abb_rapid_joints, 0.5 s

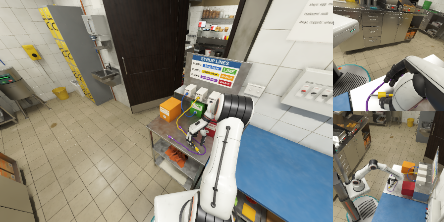R joints 27 38 94 -6 93 -142, 474 -150 66, -37 -8 -93, 8 99 -12, 43, tips 21 35 176, 34 99 178, 9 100 178, -14 57 94, -30 55 85. Torso joints 578. Base. Camera 26 144 795, 76 -10 -64, -14 -99 0
MoveAbsJ [27.2,37.9,94.3,-6.1,93.3,-142.5], vmax, fine, tool0;
g_MoveTo 43.0;
Set_thumb [21.3,34.9,176.5];
Set_index [33.6,98.9,178.0];
Set_middle [8.9,99.5,177.7];
Set_ring [-13.7,56.9,93.8];
Set_little [-30.0,55.2,84.6];
Set_torso [578.4];
Set_base [0.0,0.0,0.0];

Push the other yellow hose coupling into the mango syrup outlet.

MoveAbsJ [27.3,38.2,93.7,-6.0,94.5,-146.2], vmax, fine, tool0;
g_MoveTo 56.1;
Set_thumb [21.3,27.8,176.4];
Set_index [33.6,105.5,177.9];
Set_middle [8.9,105.8,177.7];
Set_ring [-13.7,56.9,94.0];
Set_little [-29.5,55.1,84.9];
